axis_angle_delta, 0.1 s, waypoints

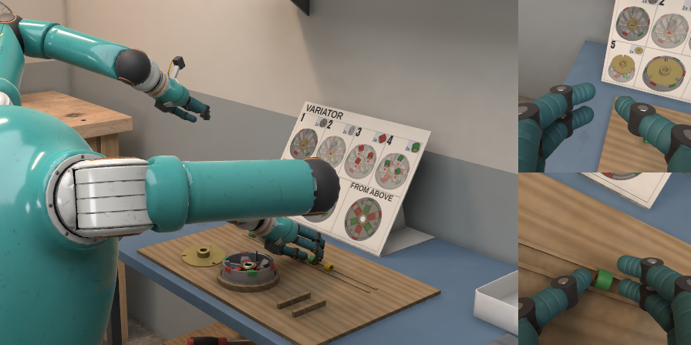R 627 -22 35, 78 -5 -62, 26 -88 39, 22, tips 0 -20 146, 12 19 146, -12 19 146. L 558 284 292, 80 19 -56, 23 -97 0, 17, tips 0 18 146, 12 -16 147, -12 -17 147. Base. Camera -402 -1140 674, 60 75 -29, 78 -62 0

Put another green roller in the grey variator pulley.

right position: 0.1 0.1 -0.4; rotation: -0.36 0.48 0.80 0.6; gripper: 2.2; thumb: 0.0 0.0 0.0; index: 0.0 0.0 0.0; middle: 0.0 0.0 0.0
left position: 0.0 0.0 0.0; thumb: 0.0 -0.1 0.0; index: 0.0 0.0 0.0; middle: 0.0 0.0 0.0
base: 0.0 0.0 0.0
